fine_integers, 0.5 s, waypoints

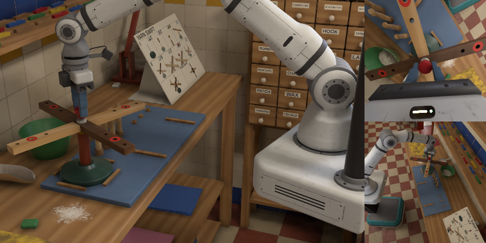R 613 351 1016, 0 0 -100, -94 34 0, 34. Base. Camera -372 1139 1539, 57 -71 -41, -78 -62 -1
61319,35065,101580,18064,-25703,30,3432,0,0,0

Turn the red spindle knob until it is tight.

61347,35066,101539,2092,-31337,12,0,22,0,0
